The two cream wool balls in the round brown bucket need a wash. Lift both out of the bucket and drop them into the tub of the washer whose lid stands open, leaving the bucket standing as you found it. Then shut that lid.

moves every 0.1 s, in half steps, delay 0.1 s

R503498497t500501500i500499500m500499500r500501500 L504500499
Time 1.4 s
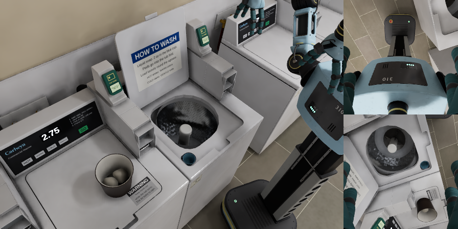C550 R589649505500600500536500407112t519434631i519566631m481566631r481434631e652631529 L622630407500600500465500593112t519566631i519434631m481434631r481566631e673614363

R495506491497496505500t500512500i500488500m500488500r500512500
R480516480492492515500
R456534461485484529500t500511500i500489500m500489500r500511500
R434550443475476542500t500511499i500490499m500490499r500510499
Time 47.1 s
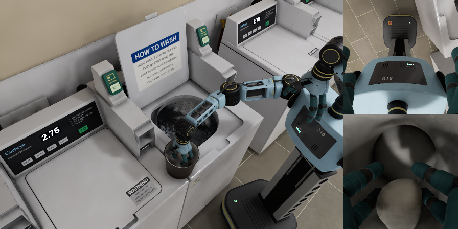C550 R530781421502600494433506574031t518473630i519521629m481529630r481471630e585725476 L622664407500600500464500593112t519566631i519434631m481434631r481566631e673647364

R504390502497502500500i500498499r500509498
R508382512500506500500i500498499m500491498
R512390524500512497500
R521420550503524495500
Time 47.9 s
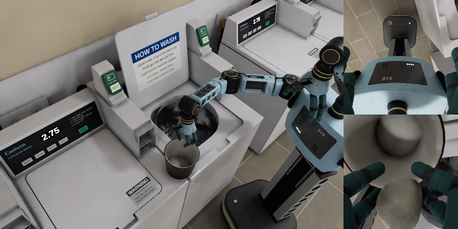C550 R534757434504600494451508587028t518475629i519519628m481529630r481472630e585717491 L622664407500600500464500593112t519566631i519434631m481434631r481566631e673647363

R546506608507548489500
R552518608507546489500
R558528608506544492500
R562540610506542492500
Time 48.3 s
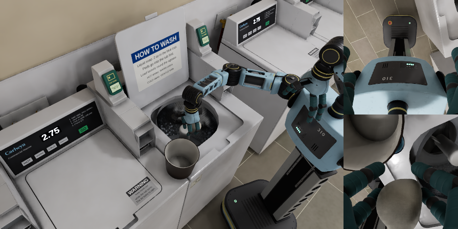C550 R540758449507600495471507596028t518475629i519519628m481529630r481472630e588718503 L622664407500600500464500593112t519566631i519434631m481434631r481566631e673647363

R566550612506542492500
R570558614508540491500
R573562614508540491500
R573566611508540491500
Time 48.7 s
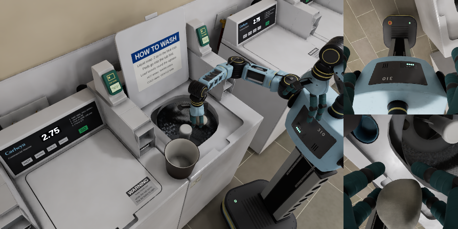C550 R551767468510599496495504600028t518475629i519519628m481529630r481472630e600720523 L622664408500600500464500593112t519566631i519434631m481434631r481566631e673647363

R570568608506540492500
R565574599506540492500
R559580589506538492500
R549586571506530495500
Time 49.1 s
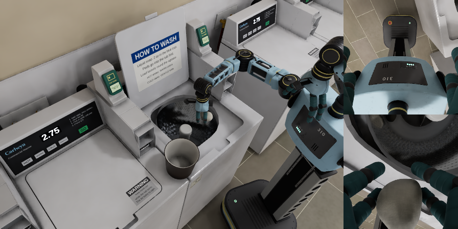C550 R561778483513599497516501599028t518475629i519519628m481529630r481472630e612718534 L623664408500600500464500593112t519566631i519434631m481434631r481566631e673647363

R539592556505522496500
R529596541
R522602529
R514610517
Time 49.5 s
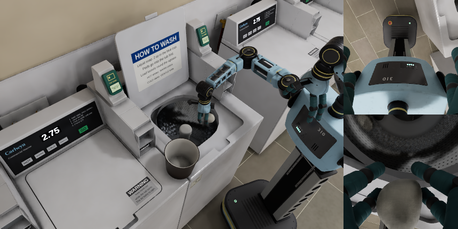C550 R565791491515599497525499597028t518475629i519519628m481529630r481472630e616718537 L622664407500600500464500593112t519566631i519434631m481434631r481566631e673647363

R509616511
R505618503
R504614502
R504600499
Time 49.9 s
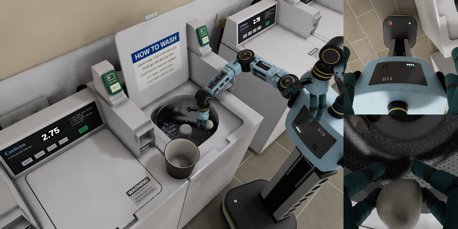C550 R566808492515599497526499597028t518475629i519519628m481529630r481472630e615722536 L622664408500600500464500593112t519566631i519434631m481434631r481566631e673647363

R504580499
R504550499
hold
hold
